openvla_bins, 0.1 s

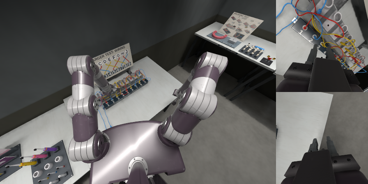R 351 31 834, 22 12 97, 88 40 -25, 32. L -251 12 877, -4 29 96, 27 -92 29, 32. Base. Camera 907, 0 -53 -85

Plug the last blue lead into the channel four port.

127 127 128 128 128 128 87 127 128 129 128 128 128 87 134 130 137
